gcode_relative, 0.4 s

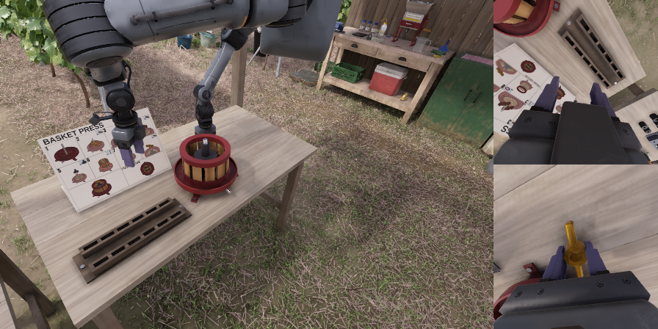R 364 -191 820, 1 0 -100, -67 -75 0, 38. L 434 268 1073, 0 0 -100, -11 99 0, 62. Base. Camera -29 834 1610, 12 -76 -63, -97 -23 8

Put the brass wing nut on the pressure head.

T1 G91 G1 X-8.7 Y24.6 Z103.2 A0.2 B0.1 C34.4 S0.2
